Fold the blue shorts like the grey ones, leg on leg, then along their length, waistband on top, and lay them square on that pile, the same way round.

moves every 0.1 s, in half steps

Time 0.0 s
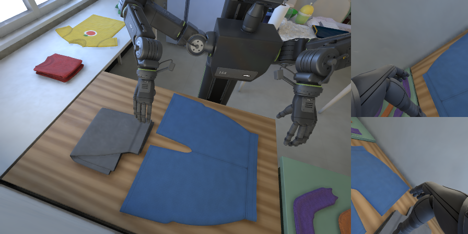C553 R484620344500600500491500400080t513490603i518589604m503590605r489590602l476588586e462569438 L590604318500600500509500600081t513510603i518411604m503410605r489410602l476412586e663552370

R501498502 L501498502
B497498494
B491492480
L501498504 B483484461
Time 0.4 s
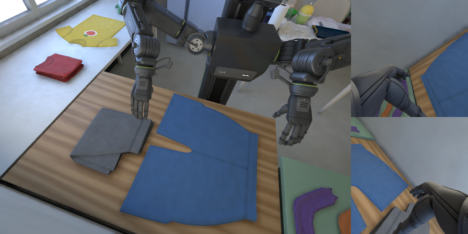C553 R479620349500600501487501401080t513490603i518589604m503590605r489590602l476588586e460569443 L585605320500600501513499599081t513510603i518411604m503410605r489410602l476412586e660552370

R496498509 B476478447
B473476441
B474478444
B480483456
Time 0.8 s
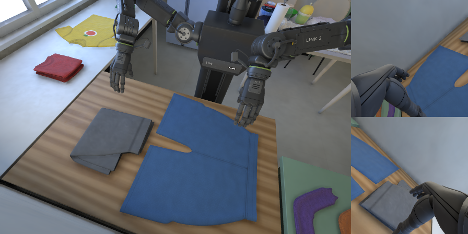C553 R456620381501600500471500404080t513490603i518589604m503590605r489590602l476588586e454569474 L555604335501600500529500596081t513510603i518411604m503410605r489410602l476412586e640552370

B488490475
hold
hold
hold
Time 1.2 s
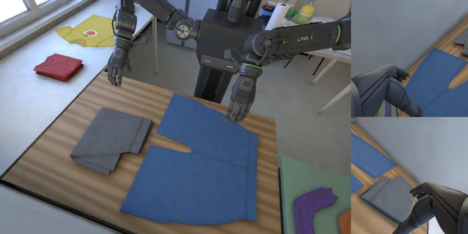C553 R454620385500600501469500405080t513490603i518589604m503590605r489590602l476588586e453568482 L552604336500600501531499595081t513510603i518411604m503410605r489410602l476412586e634552371

hold
hold
hold
hold
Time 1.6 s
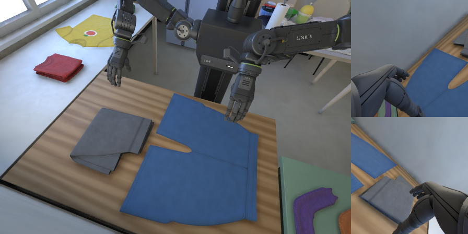C553 R453620386500600500469500405080t513490603i518589604m503590605r489590602l476588586e453569483 L551604337500600500531500595081t513510603i518411604m503410605r489410602l476412586e634552371

hold
hold
hold
hold
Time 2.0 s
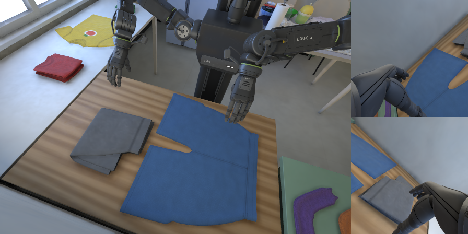C553 R453620386500600500469500405080t513490603i518589604m503590605r489590602l476588586e453569483 L551604337500600500531500595081t513510603i518411604m503410605r489410602l476412586e634552371

hold
hold
Re499494498 Le499496498
Re497490497 L504500501e499490496
R501500502e495486497 Le498486493
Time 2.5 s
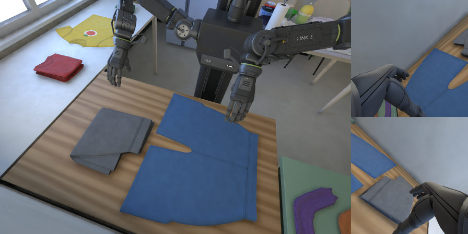C553 R453620386500600500469500405080t513490603i518589604m503590605r489590602l476588586e453568483 L551604337500600500531500595081t513510603i518411604m503410605r489410602l476412586e634551371

Re495482495 Le498482493
Re493480494 Le496480491
R504500501e493476494 Le496476491
Re492474492 L502500501e495474488
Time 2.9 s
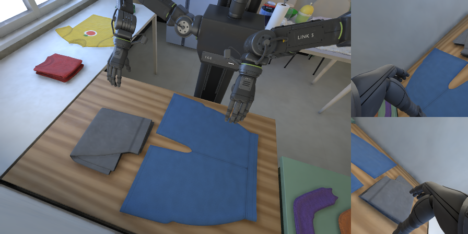C553 R453620386500600500469500405080t513490603i518589604m503590605r489590602l476588586e452565482 L552604337500600500531500595081t513510603i518411604m503410605r489410602l476412586e634548370

Re492472492 Le493470488
Re490470491 Le493468486
Re488468491 Le491466485
Re488468489 Le492464483
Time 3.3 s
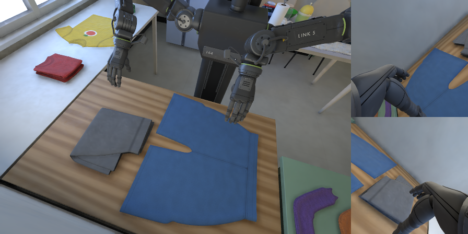C553 R453620386500600500469500405080t513490603i518589604m503590605r489590602l476588586e451560481 L551604337500600500531500595081t513510603i518411604m503410605r489410602l476412586e633543368

Re487470488 L503502503e490462483
Re485470488 Le488462482
R501500502e485474488 Le488462482
Re484478490 Le486462482
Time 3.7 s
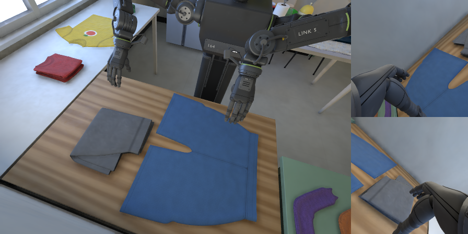C553 R453620386500600500469500405080t513490603i518589604m503590605r489590602l476588586e449555480 L552604337500600500531500595081t513510603i518411604m503410605r489410602l476412586e632537366

Re484480490 Le486464482
Re484484490 Le486464482
Re486488492 Le486466482
Re486492492 Le486468482
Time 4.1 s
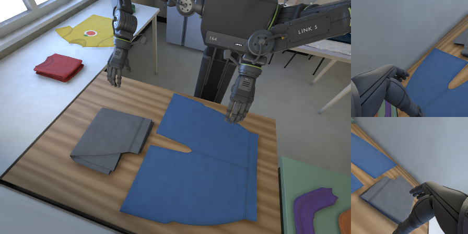C553 R453620386500600500469500405080t513490603i518589604m503590605r489590602l476588586e446552478 L551605337500600500531500595081t513510603i518411604m503410605r489410602l476412586e630532363

Re487496495 Le484470481
Re489498495 L502498501e484470481
Re488502497 Le484472481
R503498503e492506500 Le484472483
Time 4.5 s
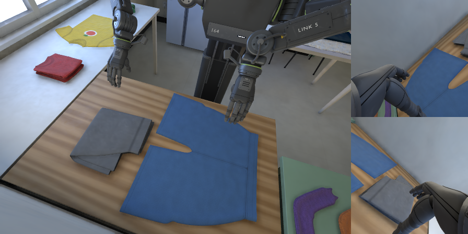C553 R453620386500600500469500405080t513490603i518589604m503590605r489590602l476588586e445551477 L551604337500600500531500595081t513510603i518411604m503410605r489410602l476412586e627527360

Re494510500 L503498503e486474484
Re495514503 Le486476484
Re499518504 Le486476484
Re500520506 Le485478486
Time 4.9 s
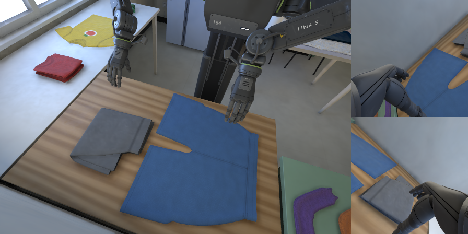C553 R454620385500600500469500405080t513490603i518589604m503590605r489590602l476588586e444552478 L551604337500600500531500595081t513510603i518411604m503410605r489410602l476412586e625523358

Re503518505 Le487480488
Re505516505 Le488484489
R503496503 L502496501
Re503508503 Le494490492
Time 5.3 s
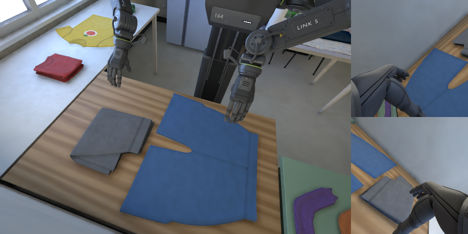C553 R454620386500600500469500405080t513490603i518589604m503590605r489590602l476588586e444554478 L551604337500600500531500595081t513510603i518411604m503410605r489410602l476412586e623520356

hold
Re504506501 Le495494495
hold
hold
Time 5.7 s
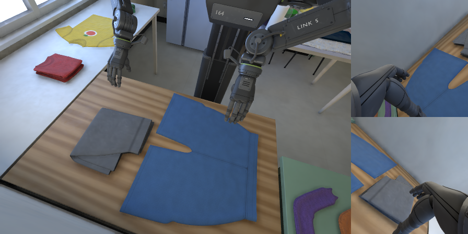C553 R453620386500600500469500405080t513490603i518589604m503590605r489590602l476588586e445554479 L551604337500600500531500595081t513510603i518411604m503410605r489410602l476412586e623519355

hold
hold
R506498502 L506500502m500501500r500501500
R521508506t500506501i500494501m500494500r500494500l500496502 L521514506t500494501i500506501m500506500r500506500l500504502e522528493
R543520509t500511501i500489501m500488500r500488500l500491504 L541530509t500489501i500511501m500512500r500512500l500509504e551556488
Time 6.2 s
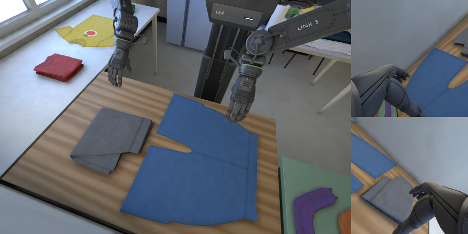C553 R455621386500600500469500405080t513493604i518585605m503586605r490586602l476585587e445555479 L553605337500600500531500595080t513507604i518415605m503414605r490414602l476415587e623519355

R562534514t500511501i500487501m500488500r500488500 L559548511t500488501i500513501m500512500r500512500e569574487
R576542518t500512500i500489500m500488500r500488500l500495503 L573558513t500488500i500511500m500512500r500512500l500505502e574572492
R584548520t500504500i500499500m500499500r500495500l501495502 L579566514t500496500i500501500m500501500r500505500l501505502e577580499
R590552521t501517500i500493500m500496500r500495500l501493502 L584572518t501483500i500507500m500504500r500505500l501507502e581580507
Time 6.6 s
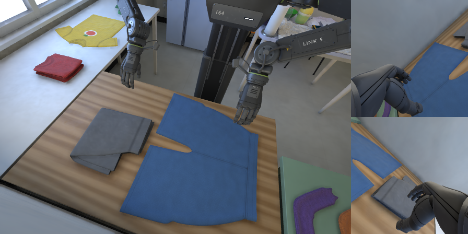C553 R466628388500600500469500405057t513505605i518574606m503575605r490574602l477577591e447564480 L563614339500600500531500595057t513495605i518426606m503425605r490427602l477423591e634531353

R593556522t500503500i500497500m500496500r500497500 L586576520t500496500i500503500m500504500r500503500e587588514
R595556523t500501500e524566502 L588578519e593590524
R597558525t500506499i500497500m500497500e547592508 L590580519i500501500e591588532
R596558527t500499500i500499500 L588582519e589582540
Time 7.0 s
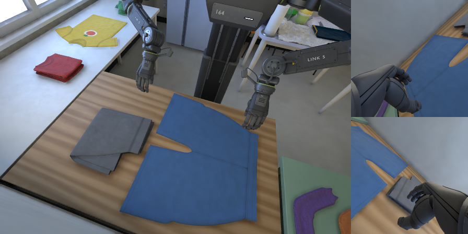C553 R480637392500600500469500405044t513513605i518569606m503570605r490571602l477572592e452577480 L576627342500600500531500595048t513491605i518430606m503430605r490429602l477428592e648544356

R594562529 L586582520e581578546
R589560531 L581582521
R585558530 L577580520e562560547
R581556531 L572578519e552552545
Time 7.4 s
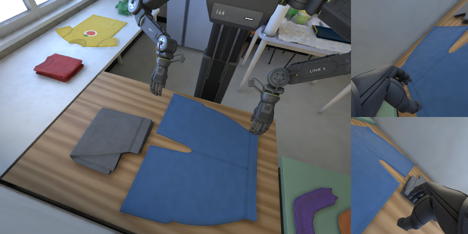C553 R494646396500600500469500405047t513509605i518569606m503570605r490571602l477572592e461590483 L589639345500600500531500595048t513491605i518430606m503430605r490429602l477428592e660555363

R572554531 L567574520e544540538
R568552532 L561570518
R560550532 L553566518
R554546533 L545562516
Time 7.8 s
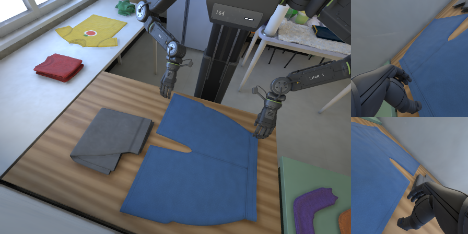C553 R504654401500600500469500405048t513509605i518569606m503570605r490571602l477572592e469598486 L598651347500600500531500595048t513491605i518430606m503430605r490429602l477428592e666561369

R547542533 L539558516
R539540531 L533552515e513530522
R534536529 L528548513
R528532528 L521544514
